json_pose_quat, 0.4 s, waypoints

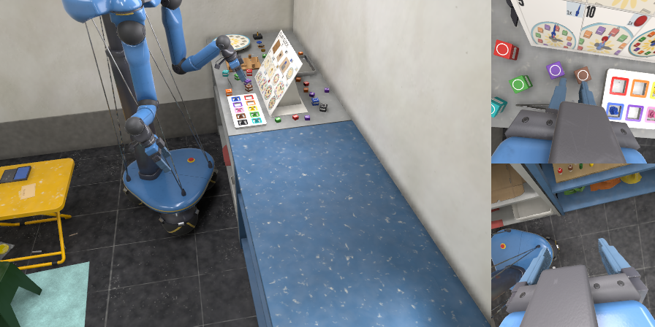R 259 -464 773, 40 16 -90, 38 -93 0, 94. L 432 208 848, 38 15 -91, 35 -94 -1, 27. Base. Camera 972 -1713 1884, -21 74 -63, 97 24 -4
{"right": {"position": [0.259, -0.464, 0.773], "rotation": [0.042, -0.957, -0.187, -0.220], "gripper": 0.094}, "left": {"position": [0.432, 0.208, 0.848], "rotation": [0.043, -0.963, -0.173, -0.204], "gripper": 0.027}, "base": [0.000, 0.000, 0.000]}

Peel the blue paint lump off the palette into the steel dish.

{"left": {"position": [0.430, 0.082, 0.834], "rotation": [0.045, -0.956, -0.193, -0.217]}}
